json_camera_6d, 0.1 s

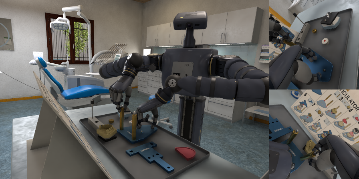R -51 78 689, -3 98 20, -57 15 -81, 9, tips 16 32 124, 16 67 125, 7 45 70, -10 42 62, -22 41 56. L 50 158 723, -3 98 20, 98 7 -16, 40, tips 15 -19 124, 23 -74 125, 6 -75 125, -9 -40 66, -22 -39 59. Camera 330, 3 -98 -20
{"right": {"position": [-0.051, 0.078, 0.689], "rotation": [0.822, 0.142, -0.551, -0.568, 0.147, -0.810], "gripper": 0.009, "thumb": [0.016, 0.032, 0.124], "index": [0.016, 0.067, 0.125], "middle": [0.007, 0.045, 0.070], "ring": [-0.010, 0.042, 0.062], "little": [-0.022, 0.041, 0.056]}, "left": {"position": [0.050, 0.158, 0.723], "rotation": [0.173, -0.188, 0.967, 0.984, 0.067, -0.163], "gripper": 0.040, "thumb": [0.015, -0.019, 0.124], "index": [0.023, -0.074, 0.125], "middle": [0.006, -0.075, 0.125], "ring": [-0.009, -0.040, 0.066], "little": [-0.022, -0.039, 0.059]}}

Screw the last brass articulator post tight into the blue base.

{"right": {"position": [-0.052, 0.079, 0.688], "rotation": [0.822, 0.141, -0.552, -0.568, 0.148, -0.809], "gripper": 0.006, "thumb": [0.003, 0.035, 0.123], "index": [0.027, 0.063, 0.125], "middle": [0.007, 0.045, 0.069], "ring": [-0.010, 0.042, 0.061], "little": [-0.022, 0.041, 0.056]}, "left": {"position": [0.051, 0.170, 0.725], "rotation": [0.170, -0.191, 0.967, 0.985, 0.069, -0.160], "gripper": 0.037, "thumb": [0.017, -0.022, 0.125], "index": [0.024, -0.074, 0.125], "middle": [0.006, -0.075, 0.125], "ring": [-0.009, -0.040, 0.066], "little": [-0.022, -0.039, 0.059]}}
